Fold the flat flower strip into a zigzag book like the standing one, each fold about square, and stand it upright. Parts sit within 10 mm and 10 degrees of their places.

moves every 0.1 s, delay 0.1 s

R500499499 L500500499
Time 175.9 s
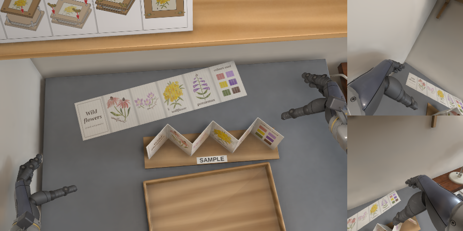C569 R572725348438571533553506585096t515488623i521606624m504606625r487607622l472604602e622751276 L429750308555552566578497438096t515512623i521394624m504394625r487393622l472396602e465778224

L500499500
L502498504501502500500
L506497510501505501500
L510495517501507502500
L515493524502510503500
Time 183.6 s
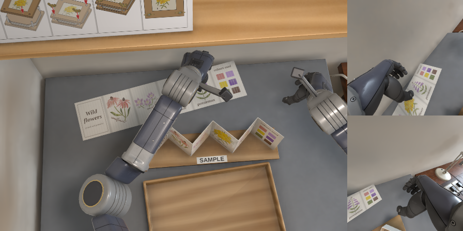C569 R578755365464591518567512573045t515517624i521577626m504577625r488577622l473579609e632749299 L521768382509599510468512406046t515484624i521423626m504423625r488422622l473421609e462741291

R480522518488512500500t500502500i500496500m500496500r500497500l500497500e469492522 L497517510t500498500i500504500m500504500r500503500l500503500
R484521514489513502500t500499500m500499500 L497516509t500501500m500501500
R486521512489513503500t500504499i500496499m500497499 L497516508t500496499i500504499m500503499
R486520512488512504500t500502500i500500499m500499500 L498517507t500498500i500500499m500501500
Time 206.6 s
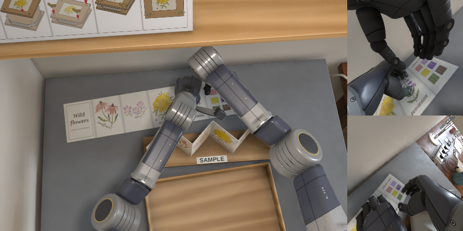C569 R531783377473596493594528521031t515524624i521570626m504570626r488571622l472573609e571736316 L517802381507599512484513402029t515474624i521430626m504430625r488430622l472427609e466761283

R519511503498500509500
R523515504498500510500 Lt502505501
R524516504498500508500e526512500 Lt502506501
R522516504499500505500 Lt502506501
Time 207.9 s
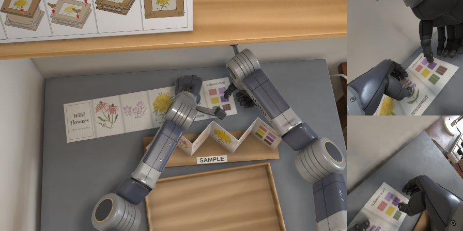C569 R547800380458590491588543520031t515524624i521570626m504570625r488571622l472573609e588748314 L517802381507599512484513402030t515475624i521430626m504430625r488430622l472427609e466761283

R500499499 Lt502508501
R500500499500501500500
R499502498500502499500
R499503497500502499500 Lt502509501
R499504496500502500500
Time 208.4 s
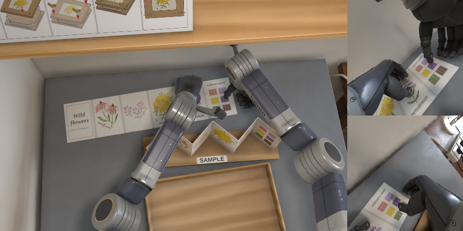C569 R547801380458591491589542518031t515524624i521570626m504570625r488571622l472573609e588748314 L517802381507599512484513402031t515476624i521430626m504430625r488430622l472427609e466761283

R499504497500502500500
R498504498i500501500 Lt501508501
R497505498
Ri500503500
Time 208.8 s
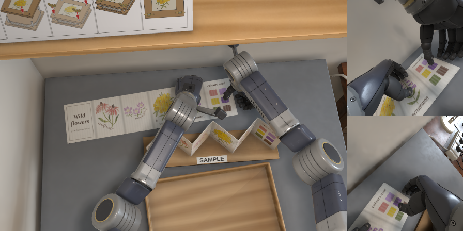C569 R547801380459591493589542516029t515524624i521568625m504569625r488571622l472573609e587749314 L517802381507599512484513402032t516477624i521430626m504430625r488430622l472427609e466761283

Lt500507501
Ri500504501
hold
Ri500505502m500502501 Lt500506501
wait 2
Ri501506501
L500506498
R497504498 L500508498
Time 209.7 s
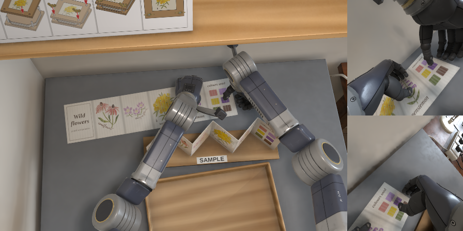C569 R546801380459591493589542516030t515524624i521568625m504570625r488571622l472573609e587749314 L517802381507599512484513402032t515477624i521430626m504430625r488430622l472427609e466761283

R496504498i501506501 L500510498
R493504498i500506501 Lt500506501
R492504497 L499510498
R491505497
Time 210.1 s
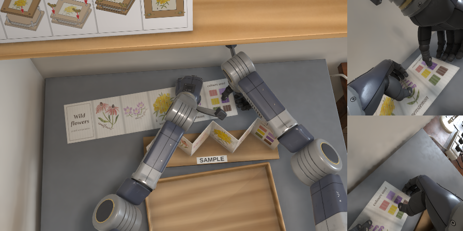C569 R545801379459591493589542516032t515524624i521571625m504571626r488571622l472573609e586748314 L517802381508599512484513402032t515477624i521430626m504430625r488430622l472427609e466761283

R491505497m500499500
R491505497499500501500i500503501
R491506497i500502501m500496499 Lt500505502
Ri500501501m500494499
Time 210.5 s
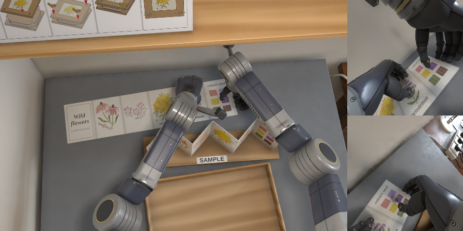C569 R544801379460591493590541516035t515524624i521573626m504575626r488571622l472573609e585748314 L517802381508599512484513402032t515477624i521430626m504430625r488430622l472427609e466761283

Ri500500501m500493499
Ri500499501m500491499
Ri500499500 Lt501505500
R492505497m501490498
R492502497i500499500m501489498
R491498496i500499500
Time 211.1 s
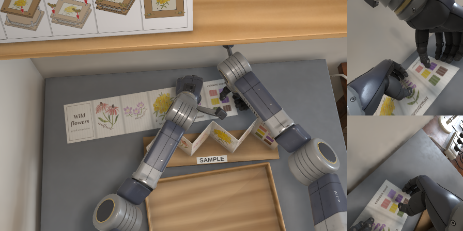C569 R544801379460592493590540516034t515524624i521571626m504574626r488571622l472573609e584748314 L518802381507599512484513402032t514477625i521430626m504430625r488430622l472427609e466761283

R491494496499500503500m500488497
R491489497i500497499m500486496
R490483498m500485496 Lt503503501
R488481497500499502500i500496499m500484496
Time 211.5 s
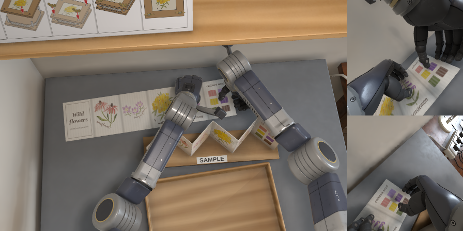C569 R543798378459591492590541515035t515524624i521572626m504575627r488571622l472573609e584747315 L517802381507599512484513402033t513478624i521430626m504430625r488430622l472427609e466761283

R485481497m500484495 L500510497500500500500t505502501
R484484497i500497499m500484495
R484488497 Lt506502501
R487495497 Lt507502501
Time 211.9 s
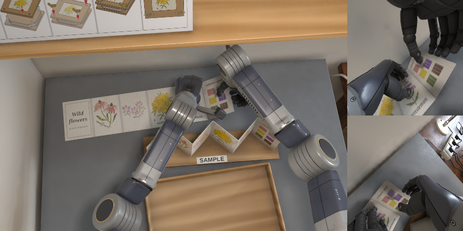C569 R540790378459591493590541515030t515524624i521568625m503570624r488571622l472573609e582743316 L517802381507599511483512402033t512478624i521430626m504430625r488430622l472427609e466760283

Ri500501500 Lt507502501
R494504498i500502501m501500503 Lt507502501
Rm500506505 Lt507502501
Rm500510506
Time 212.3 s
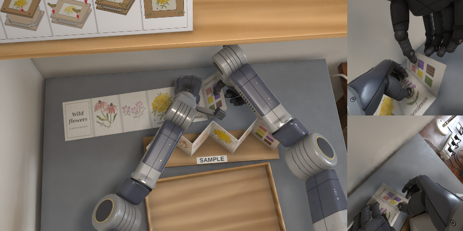C569 R538787377459591492589542516023t515524624i521569625m504555618r488571622l472573609e581742316 L517802381507599512483513402032t513477624i521430626m504430625r488430622l472427609e466760283

Rm500513508 Lt508502500
Rm500514508
Rm500512506 Lt508501500
Rm500508504 Lt508501501
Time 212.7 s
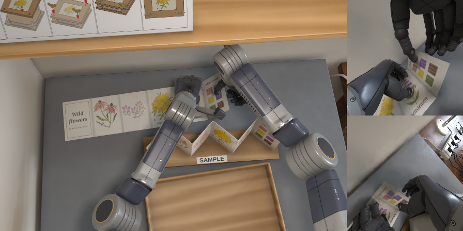C569 R538787378459591493589542515029t515524624i521570626m504566624r488571622l472573609e582742316 L517802381507599511483513402032t514477624i521430626m504430625r488430622l472427609e466761283

Rm500502502
Ri500497499m500499501
Rm500494499 Lt504501501
Rm500490499 Lt502502501
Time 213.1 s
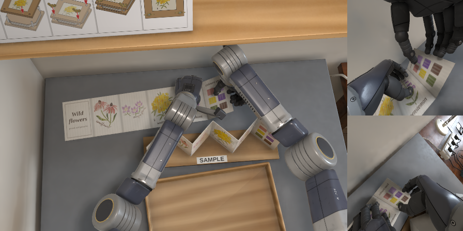C569 R538788378459591492590542515036t515524624i521570625m504581628r488571622l472573609e581742316 L517802381507599511483513402031t519476624i521430626m504430625r488430622l472427609e466761283

Rm500488498
Ri500501500m500487497 Lt501502501
R494500498m501486496 Lt500503501
R491497498500501502500m501486497 Lt500503501
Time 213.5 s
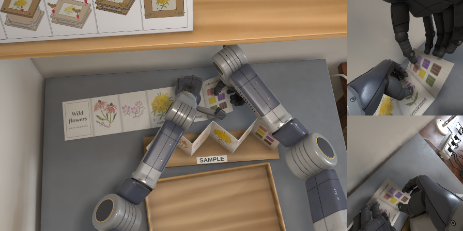C569 R538788378459591493590542516034t515524624i521569625m504577627r488571622l472573609e581742316 L517802381507599512483513402031t518476624i521430626m504430625r488430622l472427609e466761283

R488495498500502502500m500489498 Lt499503501
R486495497m500489498
R485496497499500501500i500503501 Lt499503501
R486497497i500505502
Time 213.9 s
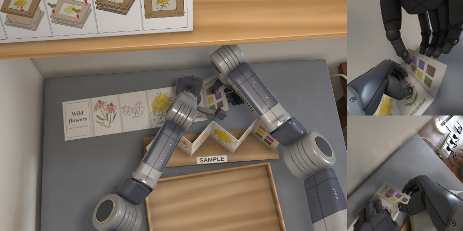C569 R536784377459591494590542514029t515524624i521566624m504569625r488571622l472573609e579741316 L517802380507599512483513402031t517475625i521430626m504430625r488430622l472427609e466761283

R488499498i500507502 Lt498504500
R495498500i500501500m500505501
Rm500508502 Lt497504500
Lt496504501
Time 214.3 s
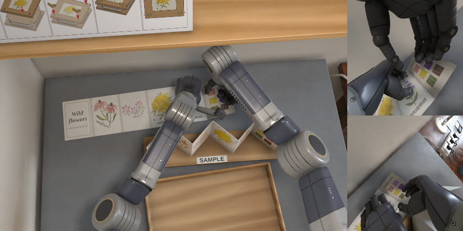C569 R531783377458590493589543514028t515524624i521571626m504563624r488571622l472573609e576739316 L517802381508599511483513402031t518476624i521430626m504430625r488430622l472427609e466761283

Lt496504501
Lt496504501
hold
Lt496504501
Lt495504501
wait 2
R500501500 Lt495505500
hold
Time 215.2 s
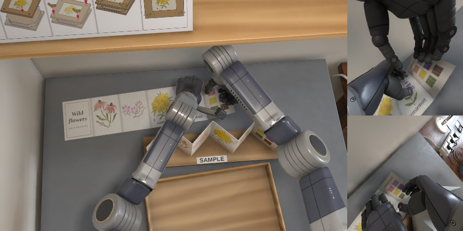C569 R531783377458590493589543514031t515524624i521570626m504569625r488571622l472573609e576739316 L518802381508599512483513402031t516476625i521430626m504430625r488430622l472427609e466761283

R500501500
hold
hold
R506502500
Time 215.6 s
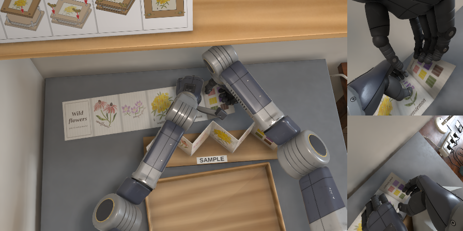C569 R531784377458590493589543514031t515524624i521570626m504569625r488571622l472573609e576739316 L518802381508599512483513402031t516476624i521430626m504430625r488430622l472427609e466761283

R513506501
R524511501 Lt494505501
R531514502e527512499
R527520502
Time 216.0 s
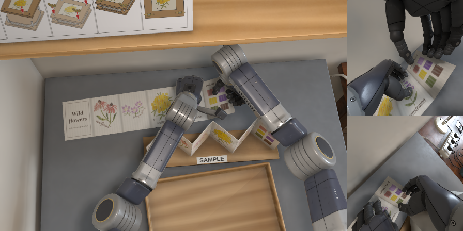C569 R539787377458590493589543514031t515524624i521570626m504569625r488571622l472573609e581742316 L518802381508599512483513402031t516476624i521430626m504430625r488430622l472427609e466761283

R516524501
R502524499 Lt495505500
R492520498i500499500r500499500l500499500
R484510497500500502500
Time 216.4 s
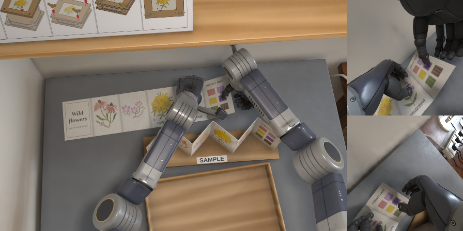C569 R544797378458590493589543514031t515524624i521570626m504569625r488571622l472573609e587747315 L518802381508599512483513402031t515476624i521430626m504430625r488430622l472427609e466761283

R482499496499500505500t500504500i500495500m500496500r500496500l500496500
R484489497499501510500t501509498i500496499m500498499
R487481498498501513500t500503500i500497500m500497500r500497500
R484478497498500510500t500504499i500497499m500499500r500496500l500496500
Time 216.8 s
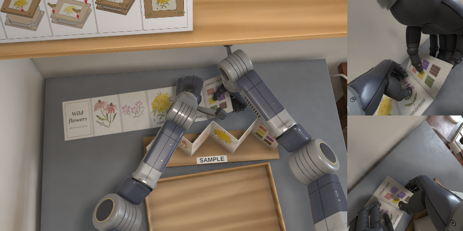C569 R537795376448585492584553512022t516529624i521566625m504567625r488567622l472569609e585748314 L518802381508599512483513402031t515476624i521430626m504430625r488430622l472427609e466761283

R480479496t501515496i500491498m500495499r500497500 Lt495504501
R480485496t503530488i499483494m500492497r500495500l500495500
R485491498t503529487i499484494m500492497
R496499499t502515493i499489496m500494498r500496500l500496500
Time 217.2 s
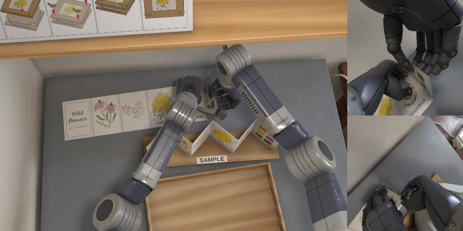C569 R529787375443582491581558512000t517545619i521559623m504561623r488562622l472564609e582746315 L518802380508599512483513402031t515476624i521430626m504430625r488430622l472427609e466761283

R506505501t501506498i500491498m500497500r500496500l500496500
R514511502t500498501i500496500m500499501
R517515502t499491503i501501501m500503502
R515516502t499491503i501503501e513507497
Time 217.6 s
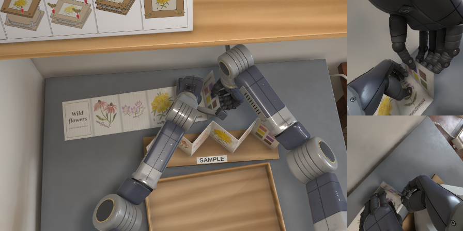C569 R532790376443582491581558512000t516543621i520557624m504559624r488558622l472560609e583746315 L518802380508599512483513402031t515475624i521430626m504430625r488430622l472427609e466761283

R511511502t499495502i500501501m500500501r500497500l500498500 Lt496505500
R506505501t500493502i500505501m500502500r500506500l500506500
R502501499i500504501
Rm500502500
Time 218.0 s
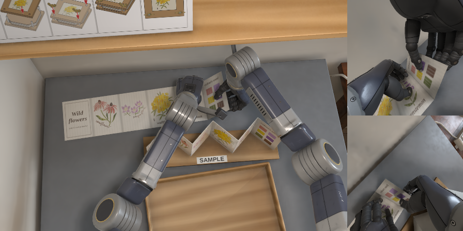C569 R536794376443582491581558512013t515534624i521561625m504562625r488560622l472562609e587749314 L518802381508599512483513402031t515476624i521430626m504430625r488430622l472427609e466761283

hold
L500500500500500500500
hold
hold
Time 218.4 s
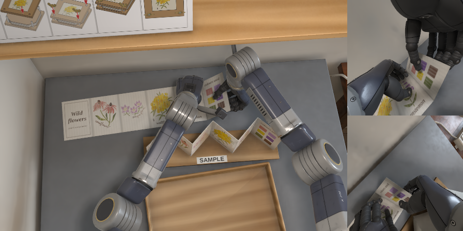C569 R536794377443582490581558512017t515531624i521563626m504563625r488564622l472566609e587749314 L518802381508599511484512402033t513478624i521430626m504430625r488430622l472427609e467761283

Lt499501501
hold
Rt500502500i500498500m500499500r500498500l500498500 L499501498t500500501
Rt500505500i500494500m500495500r500494500l500494500
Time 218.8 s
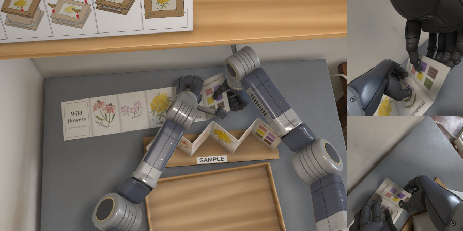C569 R536794376443582491581558512017t515531624i521563626m504563625r488563622l472565609e587749314 L518802381508599511483513402033t512478625i521430626m504430625r488430622l472427609e466761283

Lt501500500
Rt500505500i500494500m500495500r500494500l500494500
Rt500504500i500494500m500495500r500494500l500494500 Lt501500500
Rt499504500i500494500m500495500r500494500l500494500 Lt502499500
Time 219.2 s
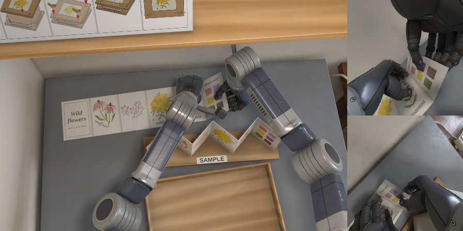C569 R536794376443582491581558512004t516537624i521555626m504557625r487556622l472558610e587749314 L518802381508599511483513402033t513478625i521430626m504430625r488430622l472427609e466761283

Rt499504500i500495499m500495500r500495499l501495500
Rt500505500m500495500 Lt502499499
Rt501511496i499493498m500498499l500495500 Lt502499499
Rt503525488i499486494m500496497r501497499 Lt502499499
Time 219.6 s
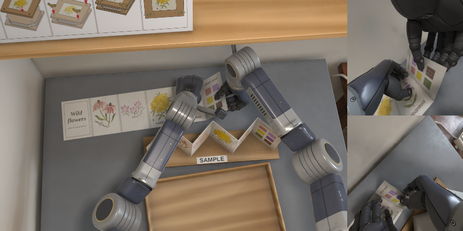C569 R536794376443582491581558512000t515538625i521552626m504552626r487552622l472553610e587749314 L518802381508599511483512402032t514477624i521430626m504430625r488430622l472427609e466761283

Rt505537478i498479489m501492494r501495498l501497499 Lt502499500
Rt506538478r501495498l502497499
Rt505538478i496478489m501492496l502496498
Rt505537479
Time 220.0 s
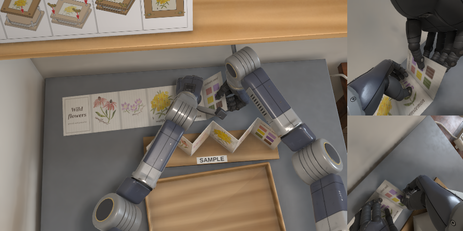C569 R536794376443582490581558512000t515541624i521551625m505552624r488551622l472551610e587749314 L518802381508599511483513402030t515475624i521430626m504430625r488430622l472427609e466761283

hold
Rl502497499 Lt501502501
L499496499
L497490498
R500500499500500500500 L492478498
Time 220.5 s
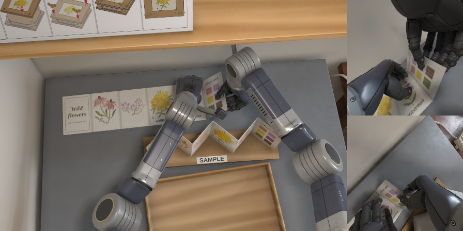C569 R536794376443582491581558512000t515541624i522551626m505551624r488551621l472551610e587749314 L518802381508599511483512402031t516476624i521430626m504430625r488430622l472427609e466761283

R500499500501500500500 L489466498t499500500
R500498501505500501500 L488461499500500498500
R501496501511499502500 L489461501499499495500
R502493499515498502500 L492465503498499493500e493485506
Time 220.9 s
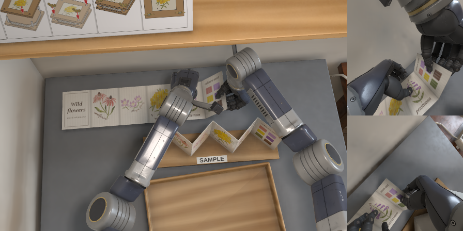C569 R536793377442581495580558516000t516541624i522552626m505551624r488550621l473549609e591752313 L513787380510599511484513402032t515477625i521430626m504430625r488430622l472427609e462756284

R501489498517498502500i497476487 L494472503498499491500e495487506
R501487496517498501500 L496478504498498491500
R501486495517497501500 L497482504498498491500
R503487494518497501500 L498484504498498491500
